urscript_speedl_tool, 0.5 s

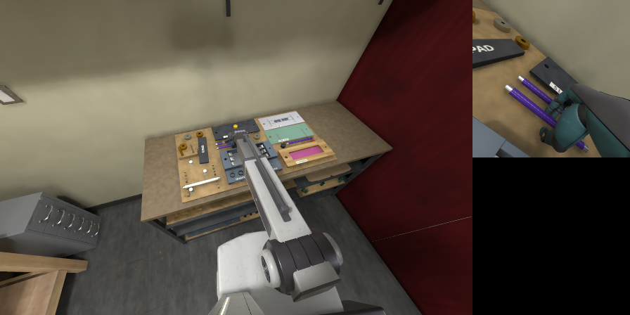R -29 811 719, 1 100 -1, -29 1 96, 25, tips 15 28 122, 24 68 123, 7 68 123, -9 31 79, -18 32 70. Base. Camera 1658, 0 80 60, 100 0 0

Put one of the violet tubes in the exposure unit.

speedl(in_tool([-0.001, 0.001, 0.001, 0.01, 0.00, 0.00]), a=5)
rq_move(210)
set_thumb([0.000, 0.010, 0.000])
set_index([-0.001, -0.008, 0.000])
set_middle([-0.001, -0.009, -0.001])
set_ring([0.000, 0.000, 0.000])
set_little([0.000, 0.000, 0.000])
set_base([0.000, 0.000, 0.000])
